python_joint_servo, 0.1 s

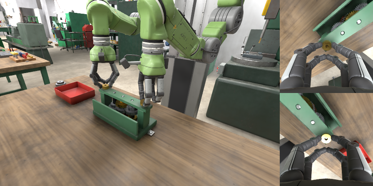R joints -11 -19 88 32 136 126 -173, 496 -117 962, 0 0 -100, 76 -65 0, 22, tips 18 -19 146, 18 19 147, -18 6 142, -18 -6 142. L joints -13 3 36 80 105 165 169, 498 102 963, 0 0 -100, -63 -78 0, 21, tips 18 20 147, 18 -18 146, -18 -6 142, -18 5 142. Torso joints 793. Base. Camera 832 311 1176, -72 -54 -44, -61 79 3
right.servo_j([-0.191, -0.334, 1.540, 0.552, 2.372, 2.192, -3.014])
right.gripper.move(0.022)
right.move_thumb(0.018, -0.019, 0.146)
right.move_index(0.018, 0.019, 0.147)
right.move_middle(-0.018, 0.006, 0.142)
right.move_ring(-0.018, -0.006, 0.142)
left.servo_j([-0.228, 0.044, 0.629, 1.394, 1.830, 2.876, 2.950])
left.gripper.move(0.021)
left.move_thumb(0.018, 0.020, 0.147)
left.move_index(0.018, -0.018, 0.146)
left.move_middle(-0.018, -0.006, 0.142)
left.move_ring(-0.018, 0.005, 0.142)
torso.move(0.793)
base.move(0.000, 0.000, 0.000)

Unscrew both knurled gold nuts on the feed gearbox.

right.servo_j([-0.190, -0.336, 1.542, 0.554, 2.371, 2.193, -3.014])
right.gripper.move(0.008)
right.move_thumb(0.018, -0.011, 0.144)
right.move_index(0.020, 0.009, 0.144)
right.move_ring(-0.018, -0.006, 0.143)
left.servo_j([-0.229, 0.043, 0.625, 1.400, 1.832, 2.874, 2.951])
left.gripper.move(0.006)
left.move_thumb(0.018, 0.004, 0.141)
left.move_index(0.018, 0.003, 0.137)
left.move_middle(-0.018, 0.002, 0.137)
left.move_ring(-0.018, -0.003, 0.137)
